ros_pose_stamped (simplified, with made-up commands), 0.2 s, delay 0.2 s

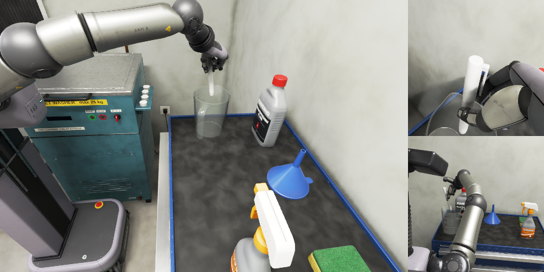R 667 -24 218, -7 37 -93, 97 24 2, 4, tips 13 28 104, 13 50 105, 5 37 55, -9 35 49. Camera 549 -617 458, 14 75 -64, 99 -14 6
pose: {position: {x: 0.6672, y: -0.0235, z: 0.2178}, orientation: {x: -0.603, y: -0.774, z: -0.127, w: 0.143}}
gripper: {position: 0.0036}
thumb: {thumb_x: 0.0128, thumb_y: 0.0276, thumb_z: 0.1041}
index: {index_x: 0.0134, index_y: 0.0502, index_z: 0.1047}
middle: {middle_x: 0.0054, middle_y: 0.0374, middle_z: 0.0548}
ring: {ring_x: -0.0085, ring_y: 0.0353, ring_z: 0.0488}

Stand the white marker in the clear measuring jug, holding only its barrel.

pose: {position: {x: 0.6686, y: -0.0240, z: 0.1416}, orientation: {x: -0.608, y: -0.771, z: -0.120, w: 0.148}}
gripper: {position: 0.0000}
thumb: {thumb_x: 0.0148, thumb_y: 0.0336, thumb_z: 0.1022}
index: {index_x: 0.0141, index_y: 0.0452, index_z: 0.1031}
middle: {middle_x: 0.0054, middle_y: 0.0375, middle_z: 0.0549}
ring: {ring_x: -0.0085, ring_y: 0.0353, ring_z: 0.0489}
